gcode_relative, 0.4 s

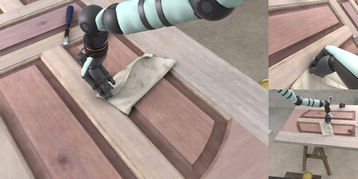R 436 293 821, -49 -20 -85, 78 33 -53, 0, tips 14 40 125, 21 49 125, 5 50 127, -11 47 121, -28 48 110. Base. Camera -337 616 1563, 66 -35 -66, -54 -84 -9

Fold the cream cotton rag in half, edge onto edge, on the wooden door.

G91 G1 X3.3 Y1.6 Z5.0 A0.0 B0.0 C0.0 S21.3
M100 (thumb) -4.2 -44.8 15.6
M100 (index) 2.8 33.1 7.6
M100 (middle) 0.0 25.2 4.7
M100 (ring) -1.1 12.8 0.4
M100 (little) -2.6 14.5 0.0
